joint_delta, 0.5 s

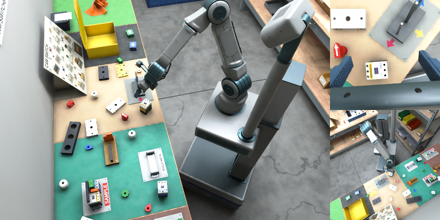R joints 22 24 60 125 113 -42 94, 491 168 150, 42 -8 -90, -17 -99 1, 110. Torso joints 532. Base. Camera -8 943 1263, 25 -52 -82, -90 -44 0

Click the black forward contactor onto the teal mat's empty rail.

R507541568489515439527500 B500500500
